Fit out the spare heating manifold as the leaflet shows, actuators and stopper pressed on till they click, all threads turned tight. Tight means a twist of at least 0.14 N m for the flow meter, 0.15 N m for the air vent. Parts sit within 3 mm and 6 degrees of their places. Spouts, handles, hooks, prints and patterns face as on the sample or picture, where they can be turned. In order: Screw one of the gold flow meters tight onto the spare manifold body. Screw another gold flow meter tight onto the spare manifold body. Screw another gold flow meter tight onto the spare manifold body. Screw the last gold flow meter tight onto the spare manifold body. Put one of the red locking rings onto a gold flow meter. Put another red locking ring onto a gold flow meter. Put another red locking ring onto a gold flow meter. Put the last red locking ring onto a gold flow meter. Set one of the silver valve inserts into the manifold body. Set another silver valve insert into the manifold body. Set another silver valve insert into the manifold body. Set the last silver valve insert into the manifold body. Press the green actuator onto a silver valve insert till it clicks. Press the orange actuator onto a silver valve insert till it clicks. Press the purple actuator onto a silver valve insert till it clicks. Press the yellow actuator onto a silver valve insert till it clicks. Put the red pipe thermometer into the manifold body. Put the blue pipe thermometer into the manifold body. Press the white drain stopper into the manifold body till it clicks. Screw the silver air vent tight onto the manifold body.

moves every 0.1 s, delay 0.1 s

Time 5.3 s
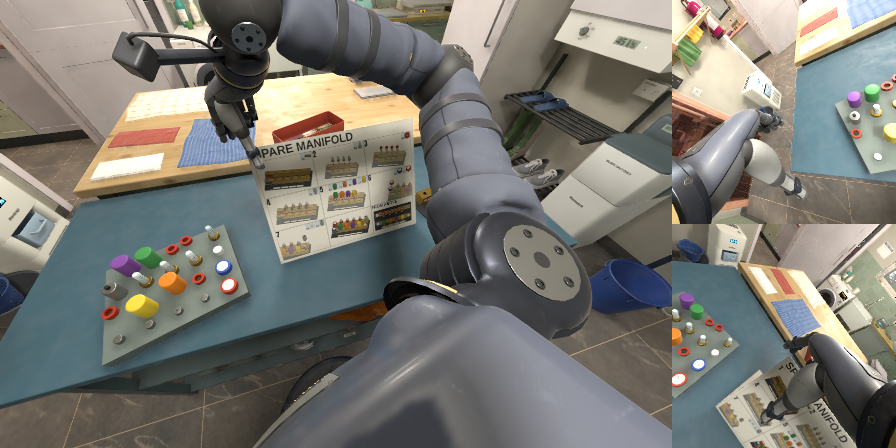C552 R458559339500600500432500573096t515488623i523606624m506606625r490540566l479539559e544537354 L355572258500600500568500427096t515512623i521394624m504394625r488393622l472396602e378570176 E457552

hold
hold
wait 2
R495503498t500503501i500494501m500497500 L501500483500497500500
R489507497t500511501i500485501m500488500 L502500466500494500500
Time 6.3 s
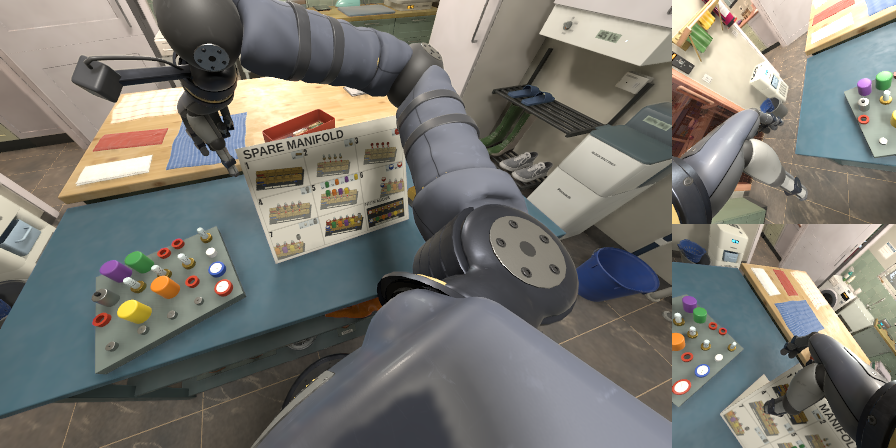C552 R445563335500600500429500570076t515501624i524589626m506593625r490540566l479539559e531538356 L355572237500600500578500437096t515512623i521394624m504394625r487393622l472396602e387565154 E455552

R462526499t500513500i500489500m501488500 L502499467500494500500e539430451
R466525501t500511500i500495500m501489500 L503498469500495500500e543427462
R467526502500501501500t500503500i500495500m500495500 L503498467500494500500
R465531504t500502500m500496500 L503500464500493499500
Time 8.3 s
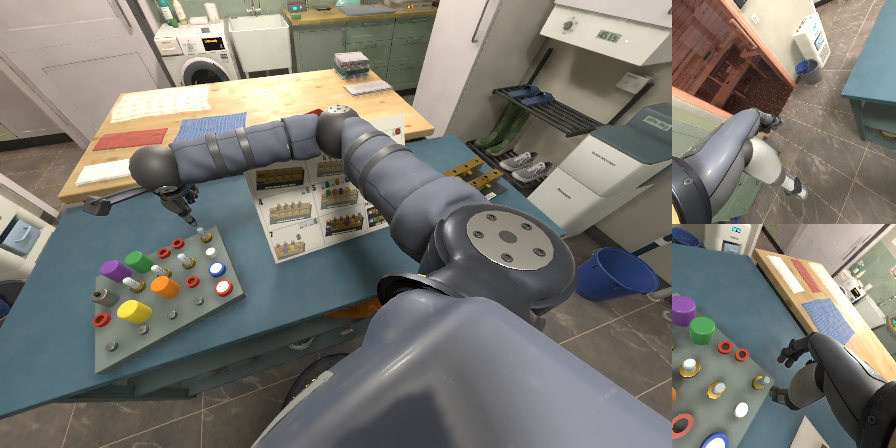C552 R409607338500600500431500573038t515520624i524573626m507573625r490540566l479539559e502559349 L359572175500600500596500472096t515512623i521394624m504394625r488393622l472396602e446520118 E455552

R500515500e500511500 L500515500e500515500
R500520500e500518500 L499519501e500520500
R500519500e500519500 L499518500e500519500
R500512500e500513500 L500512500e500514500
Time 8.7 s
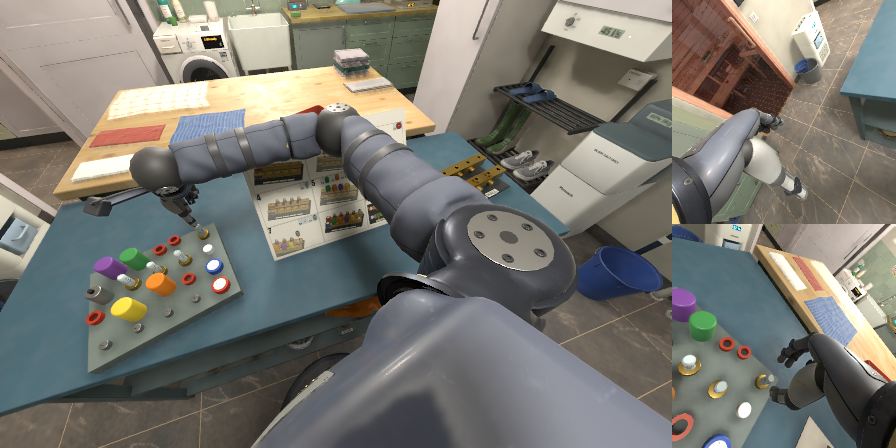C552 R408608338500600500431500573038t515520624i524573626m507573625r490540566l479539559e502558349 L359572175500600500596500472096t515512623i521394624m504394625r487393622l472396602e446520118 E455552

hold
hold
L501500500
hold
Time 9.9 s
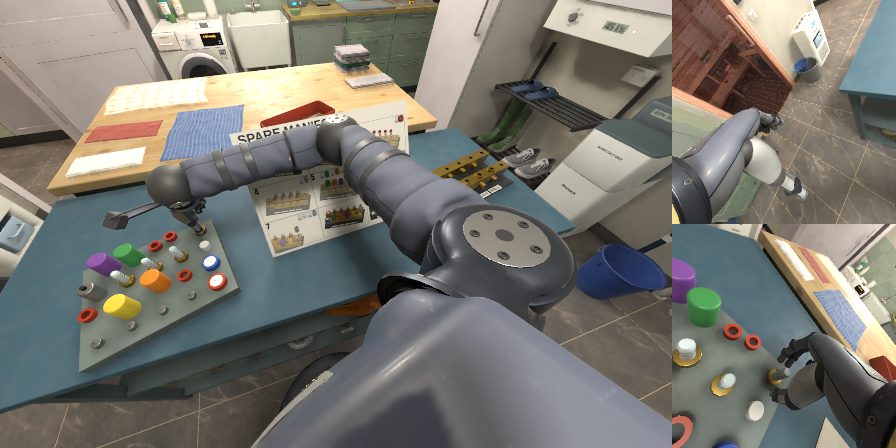C552 R409616338500600500431500573038t515520624i524573626m507573625r490540566l479539559e502563348 L359572175500600500596500472096t515512623i521394624m504394625r488393622l472396602e446520118 E455552

R500509500i500494500m500495500
R500504500t500504500i500494500m500495500
R501502500t500504500i500494500m500495500
Rt500504500i500493500m500495500
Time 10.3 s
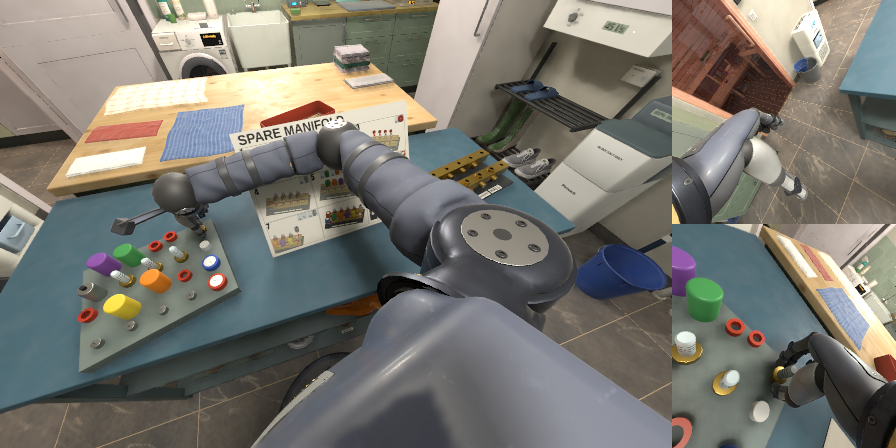C552 R409621338500600500431500573025t515526624i524565626m506566625r490540566l479539559e502565348 L359572175500600500596500472096t515512623i521394624m504394625r488393622l472396602e446520118 E455552

Rt499500500i500497499m500499500
Rt500505499i499496499m500498499r500501499
Rt501510498i499495498m500496498r500500497l500500498
R500499499t501513497i499493498m500495498
R500494500r500500497l501500497
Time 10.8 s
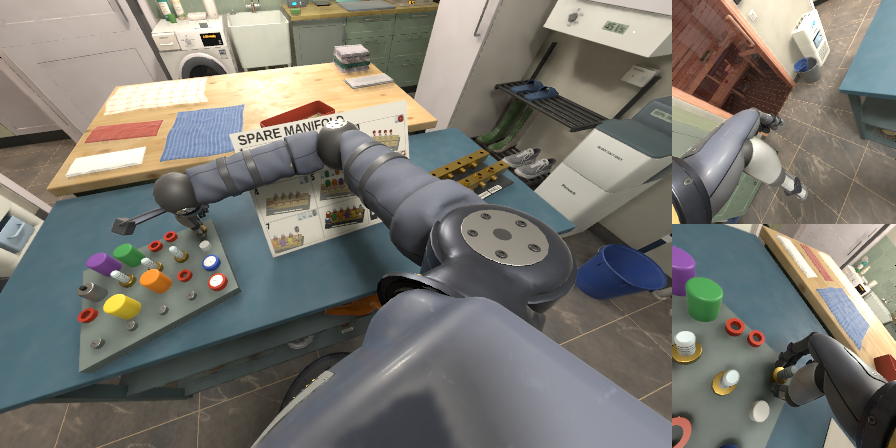C552 R409621338500600500431500573023t515526625i524563626m507565625r490540565l479539559e502565348 L359572175500600500596500472096t515512623i521394624m504394625r488393622l472396602e446520118 E455552

R501486499t501513497i498492498m499494498r500500497
R506475498500499500500r500500497l501501498e504486504
R512468495500498500500r500500497l500500498e510481507
R523464491500497500500e519481510
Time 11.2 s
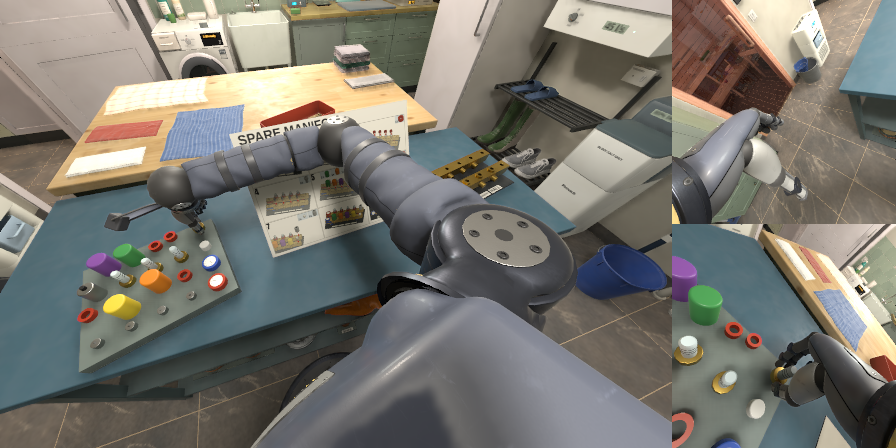C552 R409617337500600500431500572022t515527624i524563626m506564625r490540562l479539556e503562349 L359572175500600500596500472096t515512623i521394624m504394625r488393622l472396602e446520118 E455552

R533463486500495500500r500501497l500500498e525480511
R539463485500494500500
R542465484500494499500
R544467485499493499500r499501498l500501498
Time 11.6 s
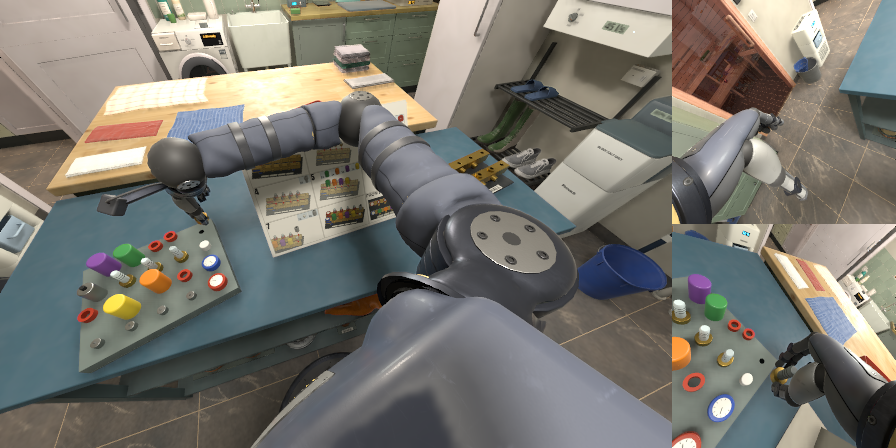C552 R422599332499600500426499568022t515527625i524563626m506564625r491540558l479540553e513554353 L359572175500600500596500472096t515512623i521394624m504394625r487393622l472396602e446520118 E455552

R545469487499492499500
R547472492500492500500
R550475498500492500500t502513497r500502499l500501499
R552480506499492499500e560492499
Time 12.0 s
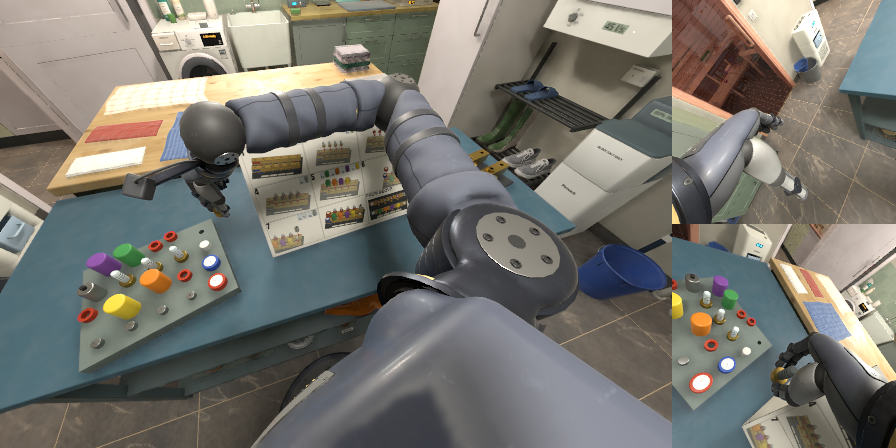C552 R442586327499600501419499559022t515527625i524563626m506564625r490541556l478541551e530548357 L359572175500600500596500472096t515512623i521394624m504394625r488393622l472396602e446520118 E455552

R553485513499492499500e566495493
R552488519500493499500e572500488
R551491522500494500500e570503480
R550494524499495500500
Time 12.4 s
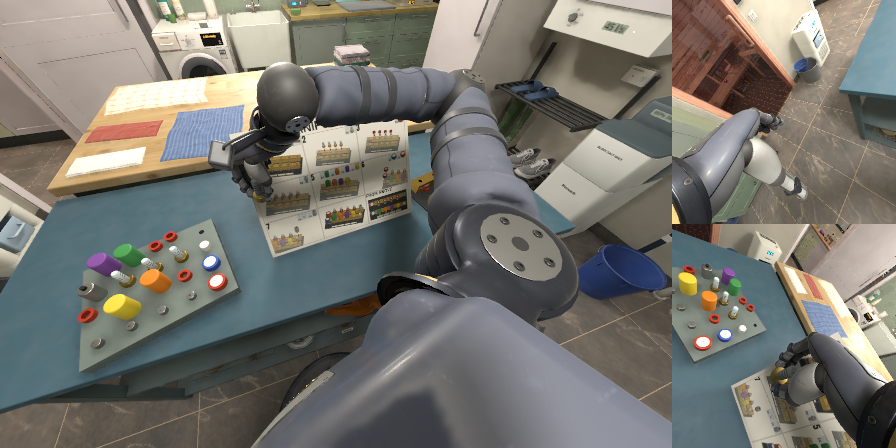C552 R464579332500600500413500550022t515527625i524563626m506564625r490543556l478542551e558547354 L359572175500600500596500472096t515512623i521394624m504394625r488393622l472396602e446520118 E455552

R550496525499496499500
R550498524
R551500522500500500500
R552502519500503500500
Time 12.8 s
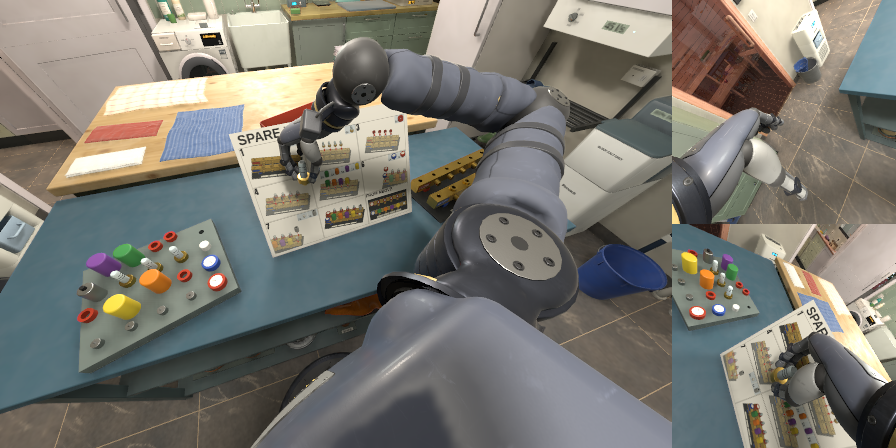C552 R483577341500600500411500545022t515527625i524563626m506564625r490543556l478542551e585549341 L359572175500600500596500472096t515512623i521394624m504394625r487393622l472396602e446520118 E455552

R553504517500504500500
R554505516500505499500e539505451
R554506515500507499500e531508449
R553507515500507500500e527508450
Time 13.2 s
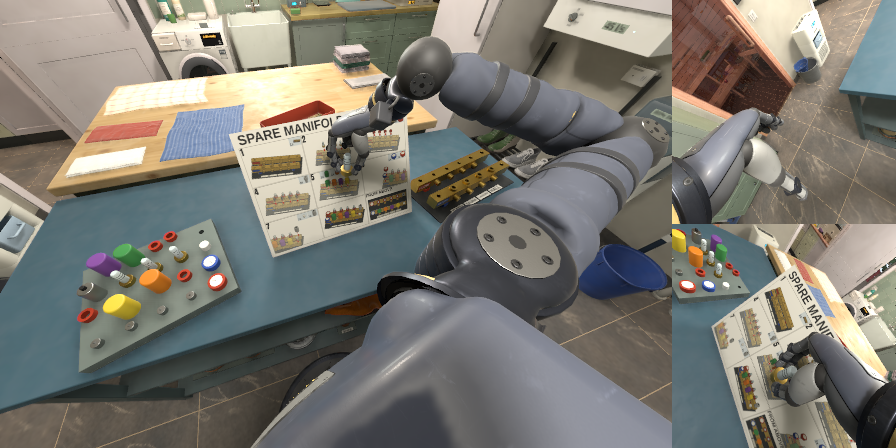C552 R506578349500600500412500548022t515527625i524563626m506564625r490543556l478542551e605551320 L359572175500600500596500472096t515512623i521394624m504394625r487393622l472396602e445520118 E455552

R553507516500507500500e521507453
R553506516500508499500e516506458
R553506516500508499500e512506462
R553506517500507499500e508505468
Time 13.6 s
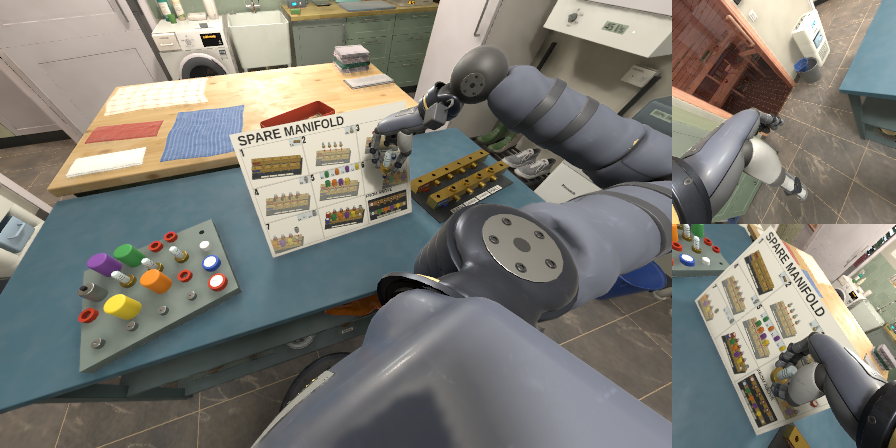C552 R529582356499600500418500558022t515527625i524563626m506564625r490543556l478542551e615554299 L359572175500600500596500472096t515512623i521394624m504394625r488393622l472396602e446520118 E455552

R552505518500507499500e505506475
R550507521500506500500
R547511525500505500500
R541518531500505499500
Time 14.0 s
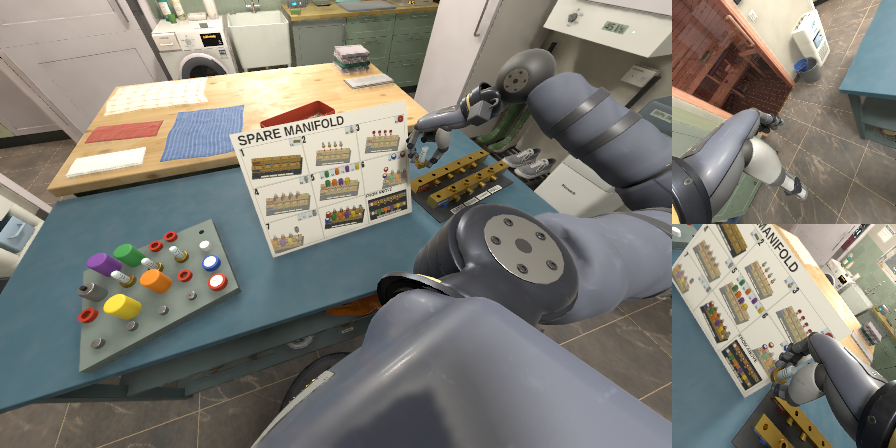C552 R555585365499600500426500567022t515527625i524563626m506564625r490543556l478542551e618557288 L359572175500600500596500472096t515512623i521394624m504394625r487393622l472396602e446520118 E455552

R535524535501504499500e498504510
R528528535501503499500e497507514
R523528534
R517527530500501500500
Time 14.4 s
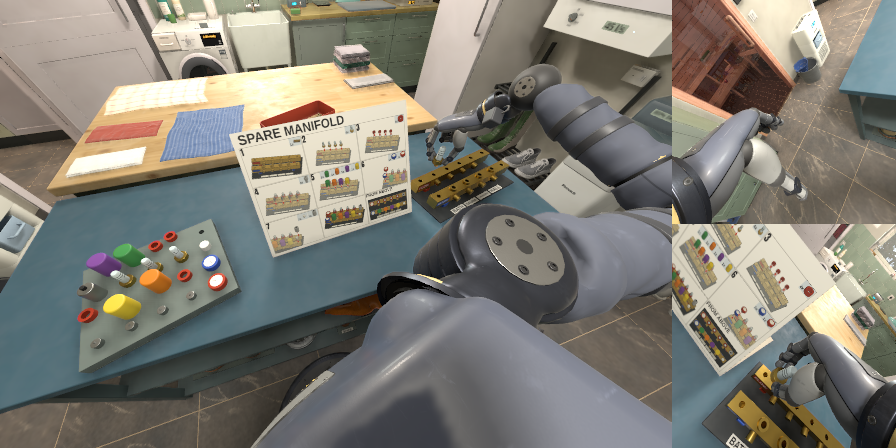C552 R571594379500600500430500571022t515527625i524563626m506564625r490543556l478542551e617558290 L359572175500600500596500472096t515512623i521394624m504394625r488393622l472396602e446520118 E455552

R513525524500501500500
R508522517
R505518511501501499500
R502514505
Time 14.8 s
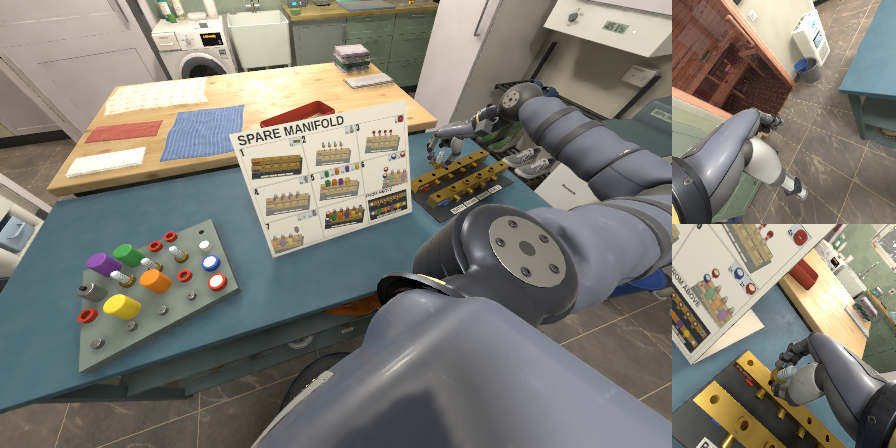C552 R577605389500600499430500572022t515527625i524563626m506564625r490543556l478542551e615560298 L359572175500600500596500472096t515512623i521394624m504394625r488393622l472396602e446520118 E455552

R500510502
R500506500
R500503500
hold
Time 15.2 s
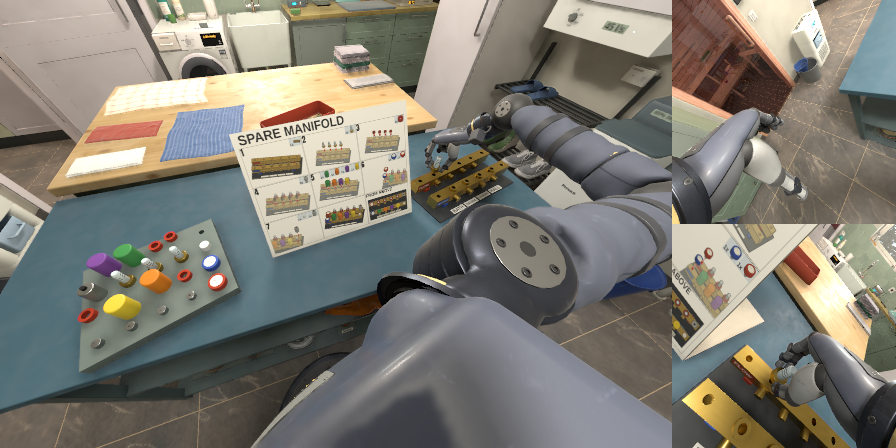C552 R577610391500600500431500572022t515527625i524563626m506564625r490543556l478542551e615560299 L359572175500600500596500472096t515512623i521394624m504394625r488393622l472396602e446520118 E455552

hold
hold
R501499499t502519494i499489496m500493497r500500501
R503500498t503524492i498487495m500490496
R503501498
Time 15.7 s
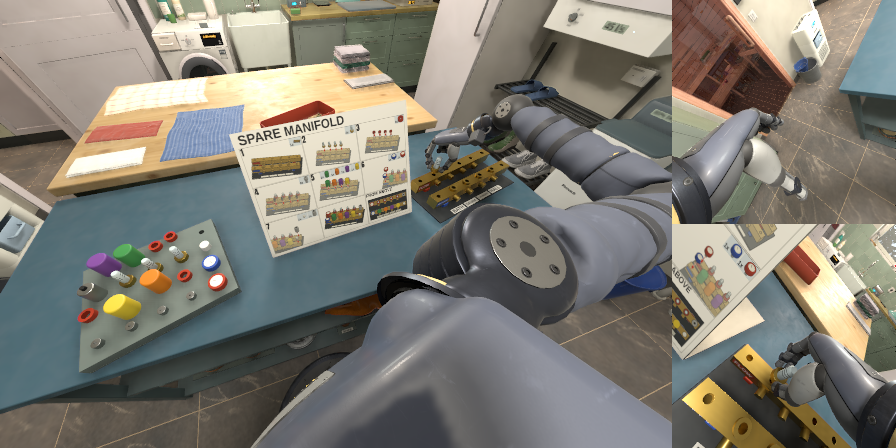C552 R578611391500600500431500572021t515527624i524562626m506564625r490543556l478542551e615560299 L359572175500600500596500472096t515512623i521394624m504394625r487393622l472396602e446520118 E455552

R501503499t503524492i497486495m500489496r500500499
R500504500
R500505500
R499506500
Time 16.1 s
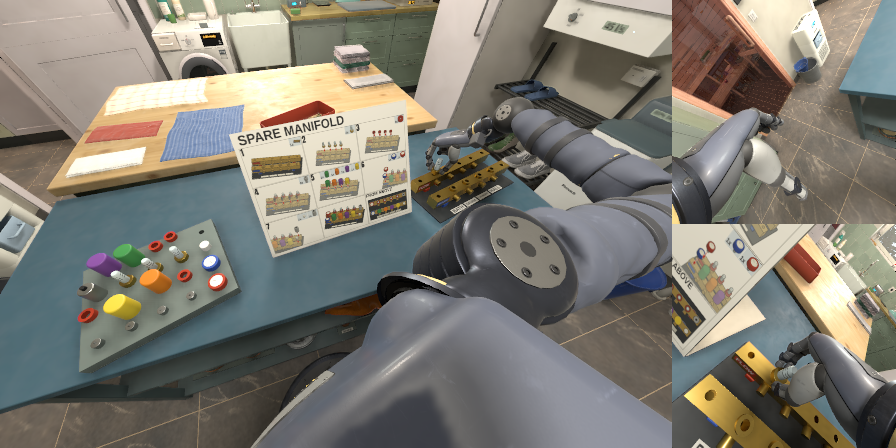C552 R578612390501600500431500572021t515528624i524562626m506564625r490543556l478542551e615560298 L359572175500600500596500472096t515512623i521394624m504394625r488393622l472396602e446520118 E455552

R500506500
hold
R500501500
hold
hold
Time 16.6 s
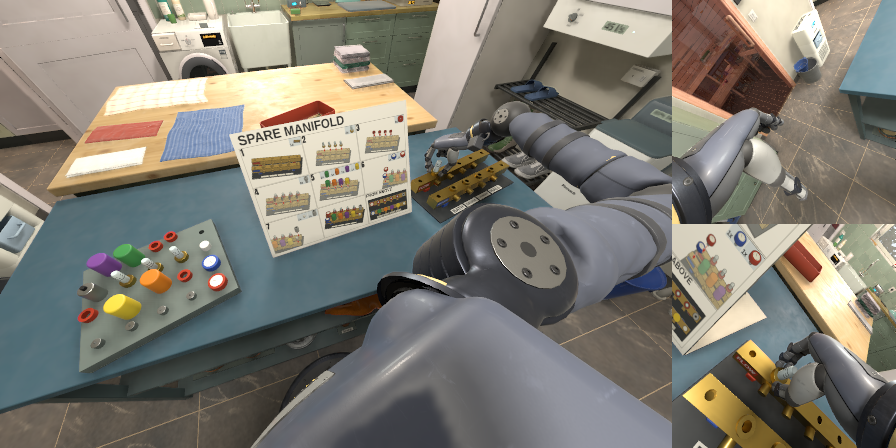C552 R578614391500600500431500572021t515528624i523562626m506564625r490543556l478542551e615561298 L359572175500600500596500472096t515512623i521394624m504394625r488393622l472396602e446520118 E455552

R502500502t501512497i499493498m500495498
R503499505t500499500i500499500m500499500
R503499511500502500500t500499500i500501500m500501500
R502500514501505500500t499498500i499503500m500503500
R498500505501505501500
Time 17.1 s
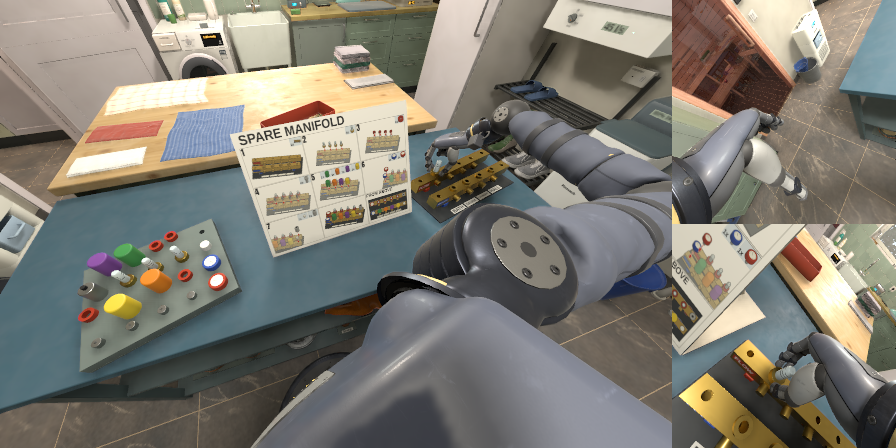C552 R579614392501600500432501573025t516523625i524563626m507563625r490543556l478542551e615560300 L359572175500600500596500472096t515512623i521394624m504394625r487393622l472396602e446520119 E455552

R494500493500505500500i500502500e503501490
R488499490500505500500t500504499
R484499492500505500500t502504499
R492500488500505500500t502505499
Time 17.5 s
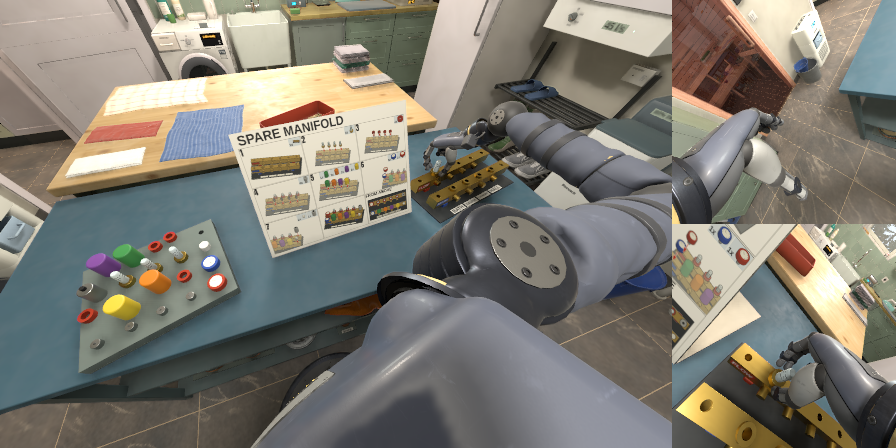C552 R578614392500600500437500578030t513521625i523566626m507567625r490543556l478542551e615560298 L358572175500600500596500472096t515512623i521394624m504394625r488393622l472396602e445520118 E455552

R505500485500506500500t502506499
R513500493500506500500t501503500i500501500r500499502l500499502
R515500506500505500500r500500503l500499503
R519501510500505500500t500500501r500500503l501499503
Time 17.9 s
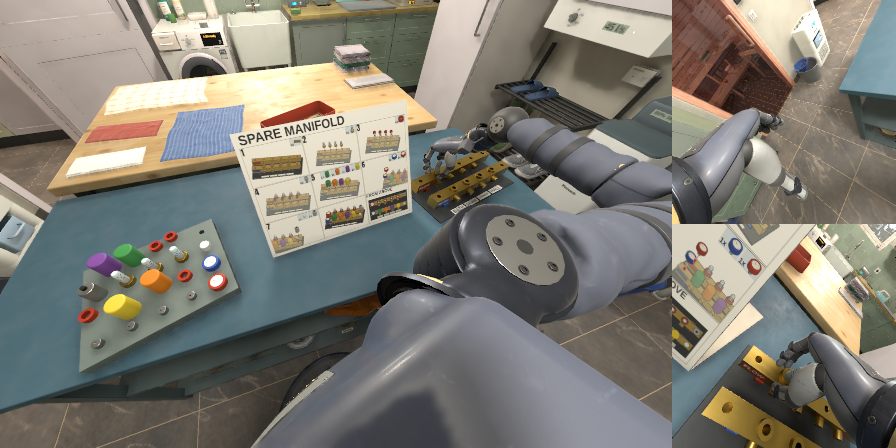C552 R577614387500600500444500583028t515526624i523566626m507572627r490542556l478541551e617559293 L359572175500600500596500472096t515512623i521394624m504394625r487393622l472396602e446520118 E455552

R519501510500505500500m499493498r500500502l501499502
R508501513500506500500m499494498
R495501514500506500500i499494499m500498500r500499501l500500501
R488500505500505500500m500501500r500499501l500500501e498500507
